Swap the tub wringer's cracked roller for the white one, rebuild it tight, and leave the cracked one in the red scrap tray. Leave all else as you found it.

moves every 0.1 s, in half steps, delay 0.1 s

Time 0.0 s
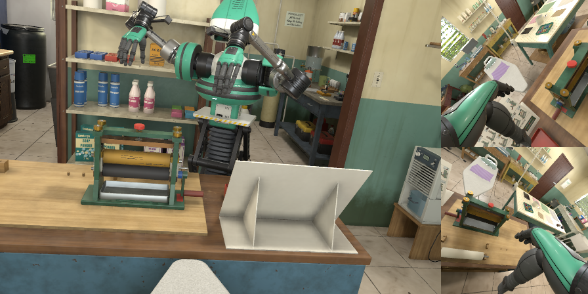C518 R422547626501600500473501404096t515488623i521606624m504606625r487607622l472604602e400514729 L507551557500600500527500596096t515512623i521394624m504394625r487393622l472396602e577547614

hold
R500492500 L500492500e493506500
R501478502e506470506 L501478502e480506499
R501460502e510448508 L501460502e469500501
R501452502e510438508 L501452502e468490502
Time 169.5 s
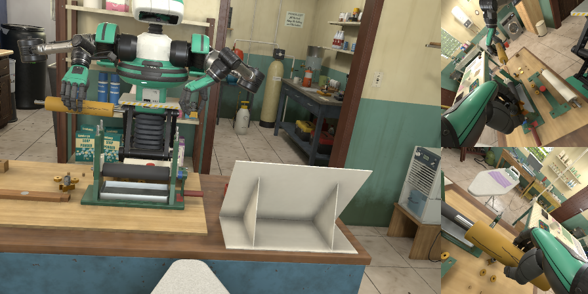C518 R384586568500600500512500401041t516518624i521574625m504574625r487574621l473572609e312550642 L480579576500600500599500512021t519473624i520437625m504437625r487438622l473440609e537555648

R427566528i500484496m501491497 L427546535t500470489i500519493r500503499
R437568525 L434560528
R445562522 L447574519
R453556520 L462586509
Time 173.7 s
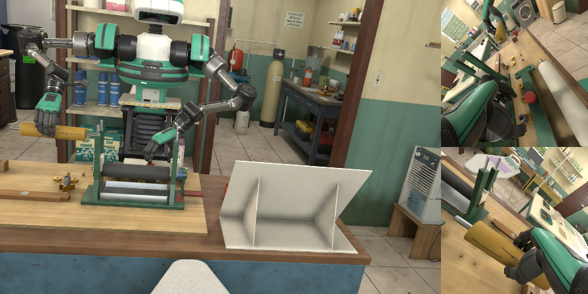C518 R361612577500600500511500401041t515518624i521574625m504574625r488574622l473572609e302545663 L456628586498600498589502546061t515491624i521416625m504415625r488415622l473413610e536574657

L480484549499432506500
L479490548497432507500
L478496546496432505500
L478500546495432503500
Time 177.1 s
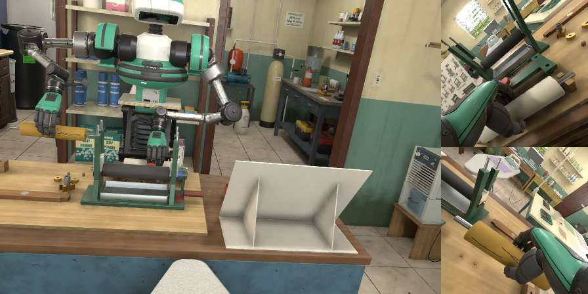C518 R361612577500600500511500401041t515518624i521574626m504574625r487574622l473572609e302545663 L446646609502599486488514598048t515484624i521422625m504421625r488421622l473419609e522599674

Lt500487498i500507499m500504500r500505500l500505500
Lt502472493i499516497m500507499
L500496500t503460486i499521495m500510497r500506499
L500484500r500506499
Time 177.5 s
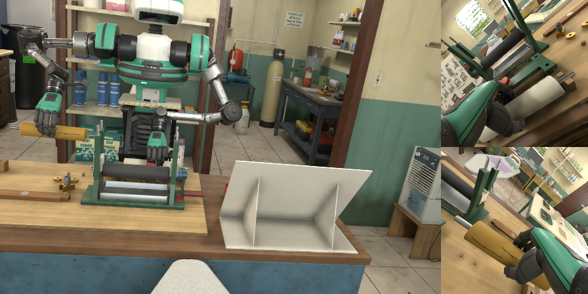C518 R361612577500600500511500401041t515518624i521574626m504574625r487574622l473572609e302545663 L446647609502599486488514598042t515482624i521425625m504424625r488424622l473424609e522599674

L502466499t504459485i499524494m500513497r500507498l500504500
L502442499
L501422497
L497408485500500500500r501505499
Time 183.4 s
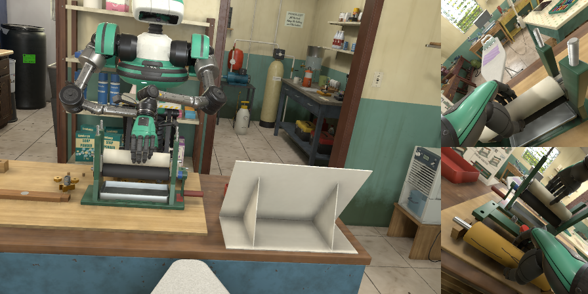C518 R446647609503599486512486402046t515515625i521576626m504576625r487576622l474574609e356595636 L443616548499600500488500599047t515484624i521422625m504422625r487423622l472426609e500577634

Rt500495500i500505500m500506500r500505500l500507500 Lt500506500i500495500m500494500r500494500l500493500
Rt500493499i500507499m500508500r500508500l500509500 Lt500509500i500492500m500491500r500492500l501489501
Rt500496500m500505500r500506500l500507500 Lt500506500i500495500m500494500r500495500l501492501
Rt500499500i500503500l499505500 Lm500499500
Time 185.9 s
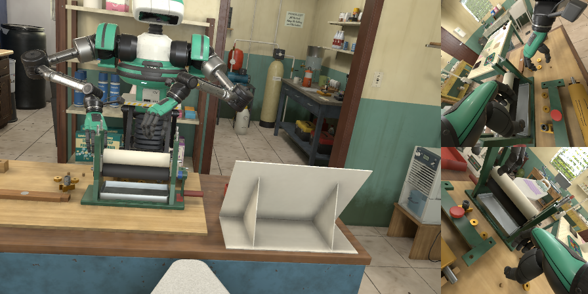C518 R396626573500600501554501416045t515517625i521577625m504577625r488578622l473580609e315562642 L455607577500600500589500545045t515483624i521423625m504423625r487422622l473420609e528575648

R438510412500458500500 L525596519501560502500
R447510418500460500500 L522594512500552500500
R455514429498462501500 L515586504500536500500
R460518440498466501500 L509576503500522500500
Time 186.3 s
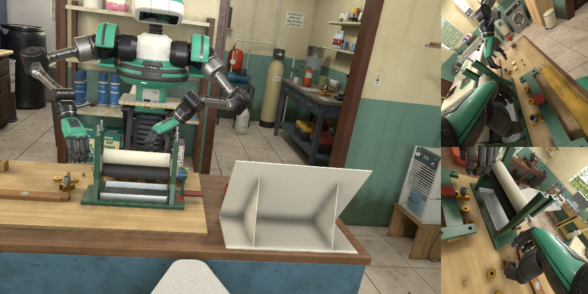C518 R387628559500600501572501431045t514517625i521577625m504577625r488578622l473580609e318561638 L458623579500600500599500516045t515483624i521423625m504423625r487422622l473420609e526579650

R471530461500478500500 L504562502
R484540480500490500500 L501552502
R494540494 L501540502500500500500
R499530498 L501530502
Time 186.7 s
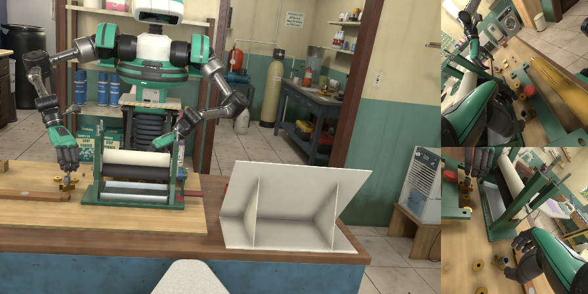C518 R383635553500600501579501439045t515517625i521577625m504577625r488578622l473580609e322564635 L459635579500600500599500512045t515483624i521423625m504423625r487422622l473420609e524583651

R500516500 L500516500
R500506500 L500506500
hold
hold
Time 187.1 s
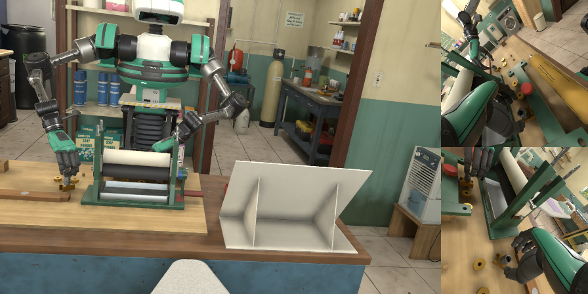C518 R383637553500600500579500438045t515517625i521577625m504577625r488578622l473580609e322565635 L459637579500600500599500512045t515483624i521423625m504423625r487422622l473420609e523583651

hold
R500514500i500499500m500499500r500499500l500499500 L500514500t500497500i500502500m500501500r500502499l500501500
R500530500 L502530499t501493499i500504499m500502499
R500542500 L502544499t500499500i500501500m500501500r500501500l500501500
R500544500e511512495 L501544497t500502500i500499500
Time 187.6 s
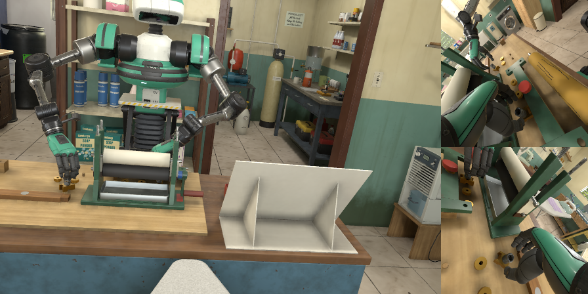C518 R383642553500600501579501438044t514517625i521576625m504576625r488577622l473579609e323567635 L459642579500600500599500512039t515479624i521426625m504424625r487423621l473421609e522585652

R500542500 L500542500
R500536500t501504500i500498500m500497500r500496500l500498500 L500536500t500498500i500502500m500502500r500503500l500502500
R501528502t501504499i500499500m500499500l500496500 L500530500i500502500m500501500r500504500l500505500
R500522500t501515497i500493499m500497499 L498522501t501486498i500507499m500503499
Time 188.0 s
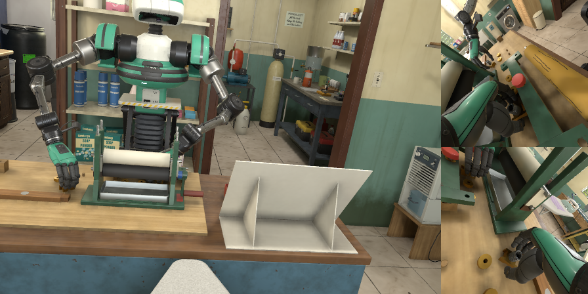C518 R383649553500600501579501438040t515520624i521575625m504575625r488574622l473577609e326570634 L459649579500600500599500512039t515480624i521426625m504425625r487426622l473423609e520587652

Rt500502500i500497500m500498500 L498512501t500499500i500501500m500501500
R500504500t500509499i500495500m500497500 Lt501489498i500506499m500504499e503494498
Rt501518495i500491498m500494499r500499500 Lt499505501i500499501m500501501
Rt500499500i500499500m500498500r500496500l500498500 Lt499504501i500500501m500501501r500503500l500502500
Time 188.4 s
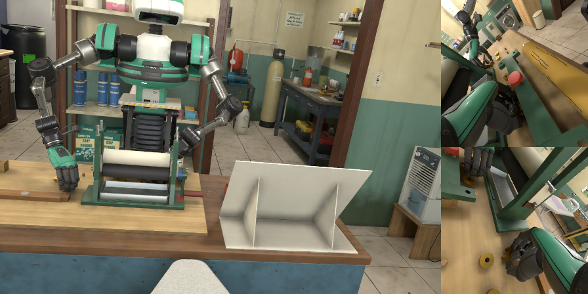C518 R383651553500600500579500438023t515531623i521569625m504570625r488572622l473575609e326570634 L459651579500600500599500512031t515474624i521430625m504428625r487427622l473426609e520587652

Rt500492502i500502501m500498501r500491500l500492500 Li500498501m500506501r500509500l500507500
Rt501506499i500495499m500499500r500494500l500493500 Lt500502500i500499500m500512500r500512500l500511500
Rt502522493i499488497m500495498 Lt501492499i500505499m500501499r500504500l500505500
Rt503532487i499483495m500492497r500495498 Lt502478495i500512497m500501498r500501500
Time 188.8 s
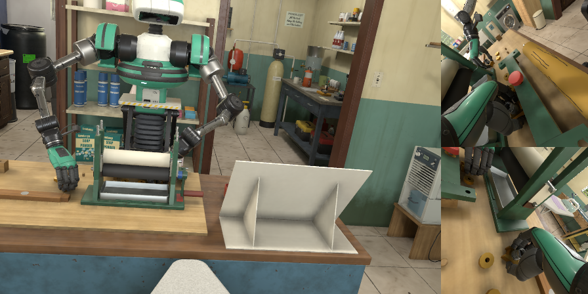C518 R383651553500600500579500438023t516530623i521568625m504569625r488566622l473568609e326571634 L459651579500600500599500512028t515476624i521430625m504435626r487437622l473435610e520587652

Rt502524491i499486496m500494498 Lt503468489i499518495m500504497l499500500
Ri500485496r500494498l500499500 Lt503470488i499518495m500507497r501505498l500501500
Rt501523491 Li499519494m500508497r501507498l500502500
R500496500t501524491i500484496 L500496500i500520494m500509497
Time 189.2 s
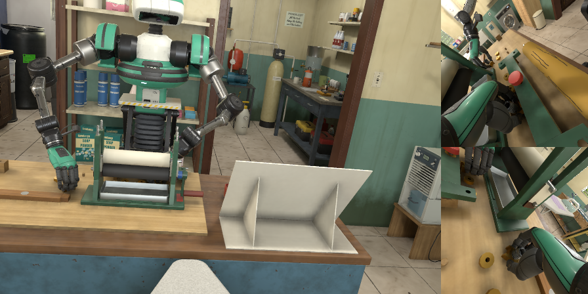C518 R383651553500600500579500438022t516531623i521568625m504568624r487565622l473567609e326571634 L459651579500600500599500512022t516469623i520432625m504434624r487436622l473435610e520587652

R500484500t501525490m500494498 L500484500
R500466500t501526490i499483495 L500468500t501471488m500507497
R500442500 L500448500
R500424500500498500500t502528489i499482494m500493498 L503432501
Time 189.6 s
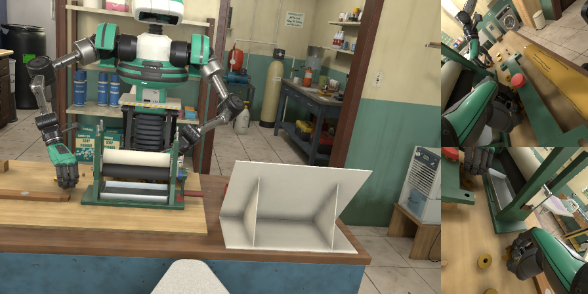C518 R383645553500600500579500438021t516531623i521568625m504568624r487565621l473567609e324568634 L459646579500600500599500512021t517470624i522433625m504434624r488437622l473436609e521585652

R503410501500492500500 L504414502
R502402499500486500500 L506404501
R503398498500474500500 L507398500
R503400498500466500500e500468486 L509396499
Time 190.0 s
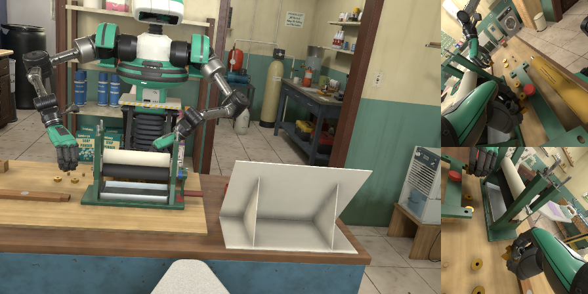C518 R383627553500600500584500446021t516532623i520568625m504568624r487565621l473567609e321562635 L460628579500600500599500512021t517470624i522433625m504434624r488437622l473436609e526580651

R507400496502460499500e508470480 L512396499
R507402496502460499500t501527489e515472476 L513396498
R508402497502460499500e520474472 L513396498
R505400497501460502500 L513394498
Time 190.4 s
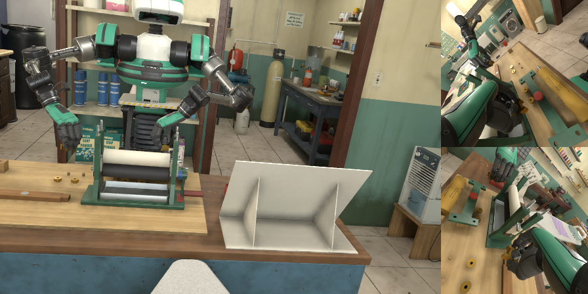C518 R384605552500600500597500474021t516532623i520568625m504568624r487565621l473567609e323556630 L463605578500600500599501512021t516470624i522433625m504434624r488437622l473436609e529573648

R505400497501460502500 L513396501
R507402496501460502500 L515398497
R514408495500460500500t500527489m501493498 L517402482
R527420494500462500500 L521414464
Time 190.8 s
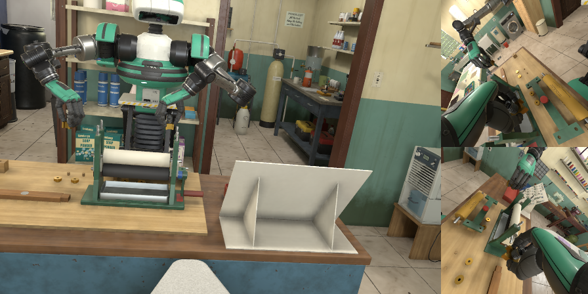C518 R385589551500600499600500498021t516532623i520568625m504568625r487565621l473567609e330551624 L465587577500600500599500512021t517470624i522433625m504434624r488437622l473436609e529566644

R553438489502474499500 L525440437
R575456483501486502500 L528468421
R588474480e566480462 L528488413t500471488i499520493m501507498
R589490481e562484470 L526496417499500498500
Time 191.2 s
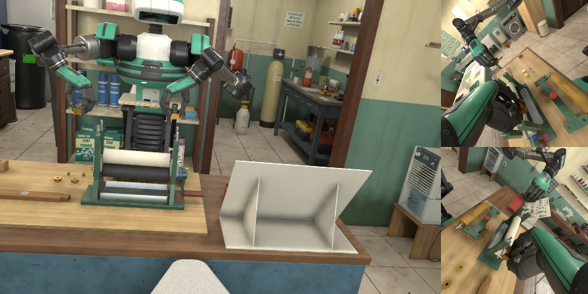C518 R400579547500600500599500511021t516531623i520568625m504568625r487565621l473567609e342546616 L471579561499600501599501512022t516470624i522433625m505434625r488437622l473436609e522559635

R578506486e551494480 L520510433
R561518490 L514522449
R534530494 L508534473
R516538499 L502536489
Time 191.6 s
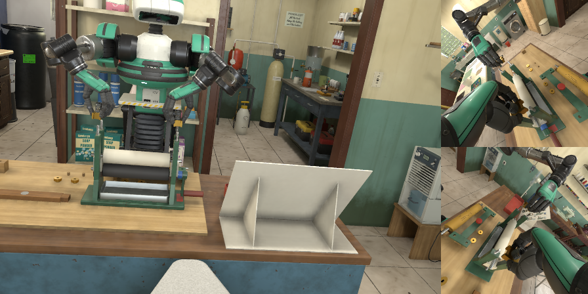C518 R411582545499600500599500511021t516532623i520568625m504568625r487565621l473567609e351546612 L474583552500600500599500512022t516470624i522433625m505434625r488437622l473436609e514555630

R503536501 L500534500
R499526503 L499524503
Rt499527489i500482494 L501512502
hold
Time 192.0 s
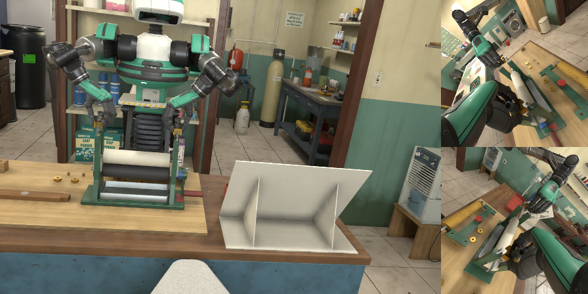C518 R411588545500600500599500511021t515531623i521568625m504568625r487565622l473567609e351549613 L474588552500600500599500512022t516470624i522433625m505434625r488437622l473436609e514557631

hold
hold
hold
hold
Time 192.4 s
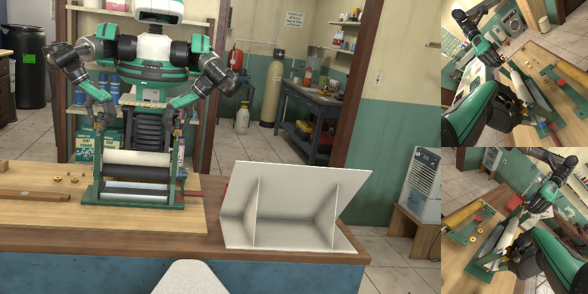C518 R411588545500600500599500511021t514531623i521568625m504568625r487565622l473567609e351549613 L474588552500600500599500512022t516470624i522433625m505434625r488437622l473436609e514557631

L498496501
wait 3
R498502501494500499500 L501500502494506499500
R499506503489498498500 L502504503489514498500
R498510504484498498500 L502506503486518497500
R498510504484498498500 L501506504486516497500
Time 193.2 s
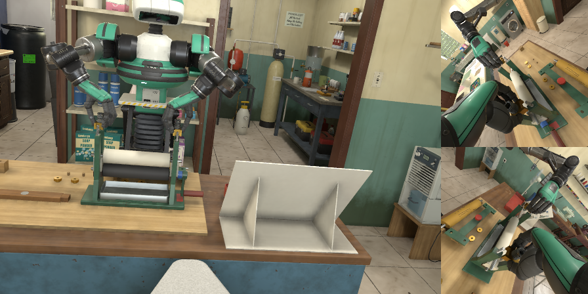C518 R411589545500600495599500512021t514531623i521568625m504568625r487565622l473567609e348551614 L474589552501600495600500506022t516470624i522433625m505434625r488437622l473436609e515558631

R498510504486500497500 L501508504487510499500e518506512
R501510504491500497500t502527489m500492497r502495499 L501512504489504498500
R499512503494500499500 L502512503493500500500
R501510502 L502512503
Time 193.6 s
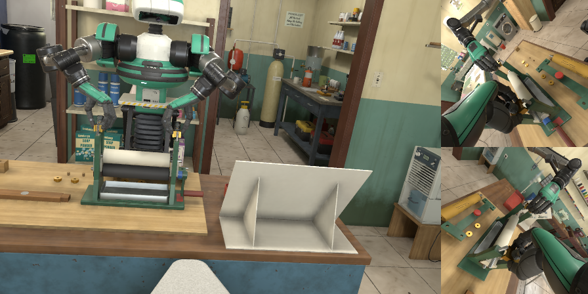C518 R411592545502599487599500512021t515531623i521568625m504568625r488566622l473567609e344553616 L474592552502599486600498501022t516470624i522433625m505434625r488437622l473436609e518560633

hold
R499502503
L498498501
R498498501
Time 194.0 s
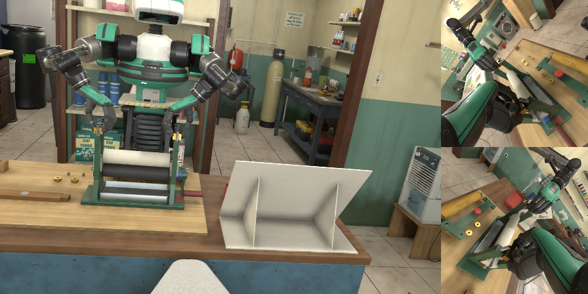C518 R411593545502599486599500512021t515531623i521568625m504568625r488566622l473567609e344553616 L475593552501599486600499501022t516470624i522433625m505434625r488437622l473436609e518561634

hold
hold
hold
R501498504 L501498504502500499500
R500498507503500501500 L499498506504500499500
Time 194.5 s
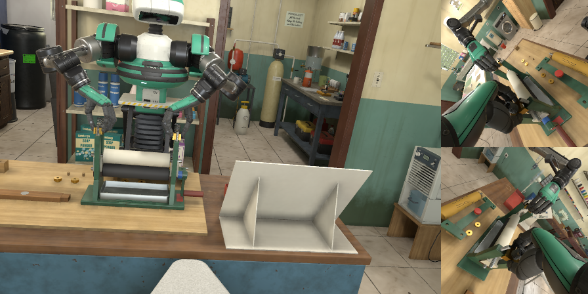C518 R411593546502599486599500512021t515531623i521568625m504568625r488566622l473567609e344553616 L475593552502599487600498501022t516470624i522433625m505434625r488437622l473436609e518561634

R499500506508500502500 L499498506507500500500
R499500503513500501500 L499498503511500502500
R499500503513500501500 L500500500513500501500
R498500501513500501500 L500500500513500501500
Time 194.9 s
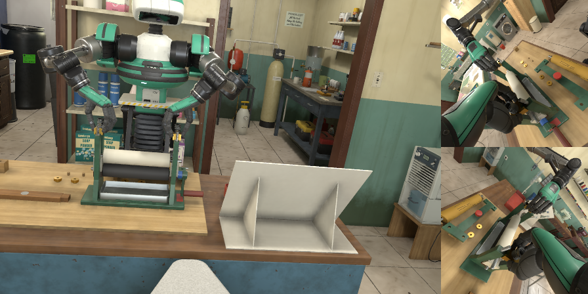C518 R411594546501600494599500512021t514531623i521568625m504568625r488566622l473567609e346553615 L475593552501600495600499501022t516470624i522433625m505434625r487437622l473436609e516559632

R498502501511500502500 L498502501511502502500
R501504502511500502500 L498504501508500502500
R501510502 L500508500506500501500
R501512502 L500510500
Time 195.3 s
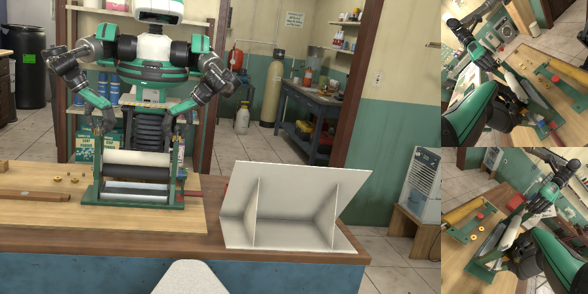C518 R411595545500600500599500512021t514531623i521567625m504568625r488566622l473567609e351552613 L475595552500600500600500501022t515470624i522433625m505434625r487437622l473436609e512558630

R498508501 L498508501
R499502503t503527488m500493497r500494498 L498502501
hold
hold
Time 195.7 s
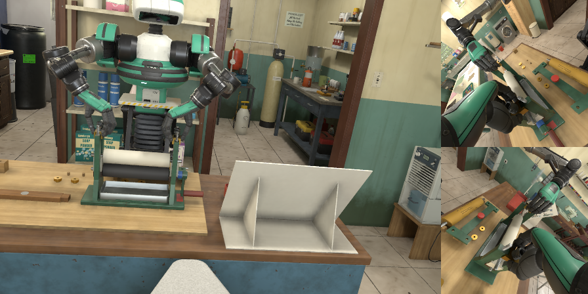C518 R411596545500600500599500512021t514531623i521567625m504568624r487565622l473567609e351553613 L475596552500600500600500500022t515470624i522433625m505434625r487437622l473436609e511558629

hold
R499510503499500503500 L499508503499500496500
R498522501500500507500e504498499 L499522503500500493500
R498532501500500510500 L499532503500500490500
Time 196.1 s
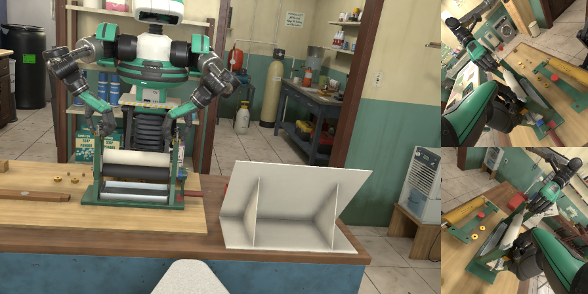C518 R411599545498600500599502512021t514531623i521568625m504568624r487565622l473567609e352553613 L475598552502600500600498500022t515470624i522433625m505434625r487437622l473436609e511559629

R498534501500500510500 L500534500502500492500
R498536501498500508500 L500534500502500492500
R498534501 L501534502
R498528501 L501530502
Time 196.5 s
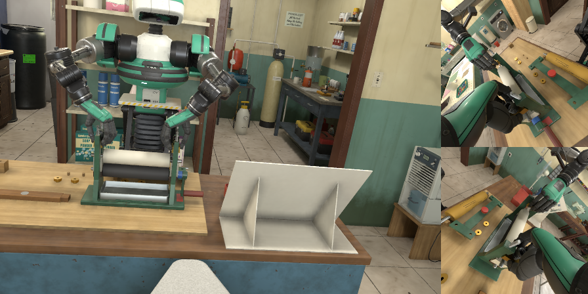C518 R411606545493600499599507512021t514531623i521568625m504568624r487565622l473567609e353555613 L475606552507600501600493501022t516470624i522433625m505434625r487437622l473436609e509560629

R497522502t502521493i500487496m500494498r501496499 L501522502t501478492i499516495m500505498r501505498
Rt501507498i500495499m500498499r500499500 L501510502499500498500t500492498i499505499m500502500r500502500
Rt500499500i500501500m500501500r500501500l500501500 Lt500501500i500499500m500499500r500499500l500499500
Ri500502500m500502500r500501500l500502500 Li500498500m500498500r500498500l500498500
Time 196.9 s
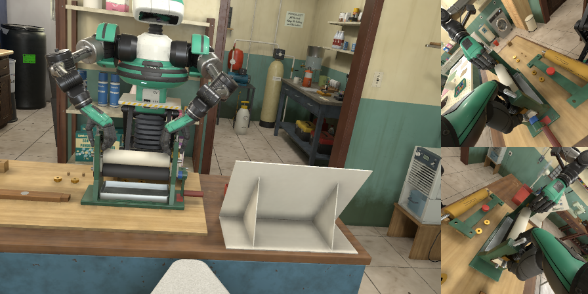C518 R411608545493600499599507512024t514529624i521567625m504569624r487566622l473567609e354556613 L475608552507600501600493501024t516472624i521432625m505434625r487436622l473436609e509561629

Rt500499499i500503500m500502500r500502500l500503500 Lt500501500i500498500m500498500r500498500l500497500
R497506499499500503500t500499500i500503501m500502500r500502500l500503500 Lt500501499i500497500m500497500r500497500l500497500
Rt500494500i500506501m500505500r500506500l500506500 Lt500507499i500494500m500493500r500493500l500493500
Rt501493501i500508501m500506501r501507499l500506500 Lt499507500i500493500m500492500r500492500l500491500
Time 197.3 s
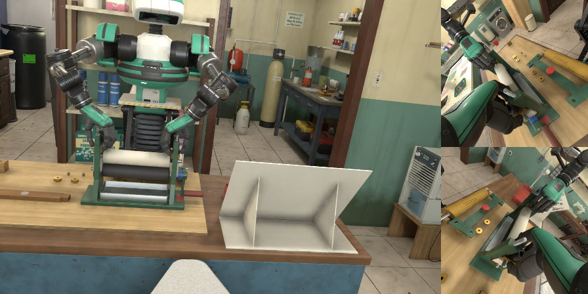C518 R411608545493600499599508512031t514525623i521569624m504573624r487572622l473573609e353556613 L475608552508600501600492501032t516476623i521429625m505429624r487430622l473429610e509561629

Ri500509501m500503501r501504499 Lt499505501i500493501m499492501
Ri500509501m500502501 Li500494501m499494502
Ri500509501m500502501l499500500 Lm499495502
Rm500503501 L499504498m499495502
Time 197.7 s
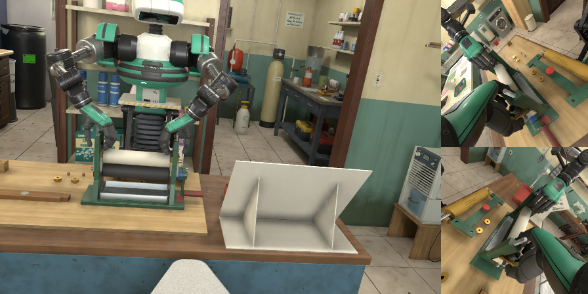C518 R410607545493600499599508512038t515521624i521574625m504574625r488574621l472575609e353556613 L475608552508600501600492501040t515480624i521423626m504426625r487426622l473424610e509561629

Rt500499500i501509501 Li499498500
Li499499500
Ri501508502
Rm501503502 Li500501500m500495502
hold
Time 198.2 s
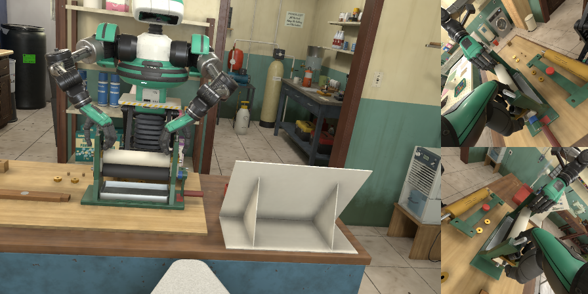C518 R410607546493600499599507512039t515521624i521575626m504576625r488574621l472575609e353556613 L475607552508600501600492501041t515480624i521422626m504426625r487426622l473424610e509561629

R502502499t500498501i500510501m501505501r500502500l500502500 L501498497t500502500m500492502r500498499l500498500
R502486499t500498500i500511500 L501486497i500502500
R503462498m500505500 L501470497m500492501
R502436499i500499499m499500499 L499456498m500500499
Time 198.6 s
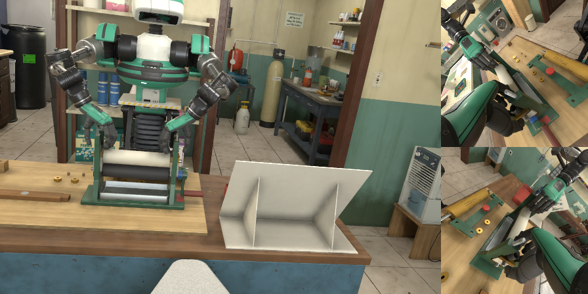C518 R411604545492600499599508512049t515519624i521585626m505580626r488576621l472577609e353554613 L475605552508600501600492501045t515481624i521424626m504418627r487424621l473422610e509561629

R499416503i500492499m499496499 L498442501m500506499
R499400503i500491499m500495499e498452494 L499430503
R490402500500508500500t500490500i500503500m500506500r500509500l501507500 L499418503
R473418492501522497500 L501414502m500502500
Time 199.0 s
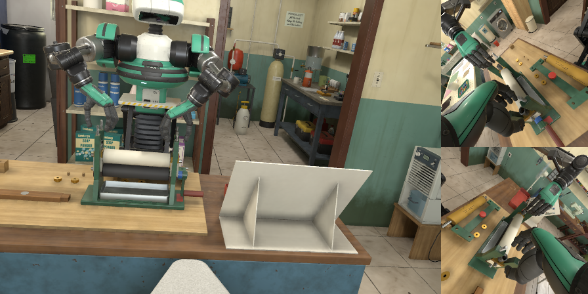C518 R410584545492600499599508509052t515514624i521581625m504581625r488581621l473582610e352546612 L475590552508600501600492501042t515482624i521425626m504424626r487424621l473422610e510555628

R448450484499538496500 L500422507500494500500t500506500i500494500m500495500r500494500l500495500e514468500
R425480478499554496500l499504500 L498440518500480500500t500510500i500490500m500490500r500490500l500490500
R412500477499564496500l499503500 L498464533498464501500t500509500l500492500
R409508477497568495500 L499484544499452503500l500496499
